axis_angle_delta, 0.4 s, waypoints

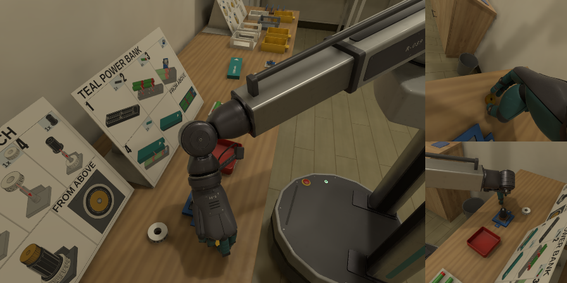R 384 594 830, 0 0 -100, -70 72 -1, 24, tips 15 27 122, 24 67 123, 6 66 122, -8 29 65, -17 31 56. Camera 295 843 1358, 30 -67 -68, -91 -42 1

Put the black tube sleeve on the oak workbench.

position: 3.4 -3.3 5.9; rotation: 0.02 -0.01 -1.00 19.6; gripper: 4.3; thumb: 0.0 -0.9 0.0; index: 0.0 0.9 -0.1; middle: 0.0 1.0 0.0; ring: -0.1 0.1 0.7; little: 0.0 0.1 1.1
